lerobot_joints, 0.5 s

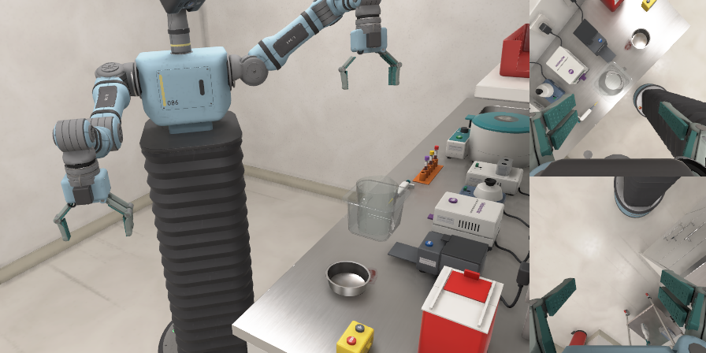R joints 70 0 45 0 -115 0, 553 -212 216, 0 0 -100, 0 100 0, 120. L joints 5 124 88 125 -86 -4, 331 484 431, 19 0 -98, -3 -100 0, 120. Torso joints 488. Camera 1411 38 708, -90 13 -42, 16 99 -5
{"right_j1.pos": 69.9, "right_j2.pos": 0.0, "right_j3.pos": 45.1, "right_j4.pos": 0.0, "right_j5.pos": -115.0, "right_j6.pos": 0.0, "right_grip.pos": 100, "left_j1.pos": 5.4, "left_j2.pos": 124.4, "left_j3.pos": 87.6, "left_j4.pos": 124.6, "left_j5.pos": -85.6, "left_j6.pos": -3.8, "left_grip.pos": 100, "t1.pos": 487.6}

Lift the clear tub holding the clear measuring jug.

{"right_j1.pos": 70.0, "right_j2.pos": 0.1, "right_j3.pos": 44.6, "right_j4.pos": 0.0, "right_j5.pos": -114.7, "right_j6.pos": -0.1, "right_grip.pos": 100, "left_j1.pos": 22.5, "left_j2.pos": 92.7, "left_j3.pos": 65.9, "left_j4.pos": 91.6, "left_j5.pos": -96.1, "left_j6.pos": -21.9, "left_grip.pos": 100, "t1.pos": 487.6}
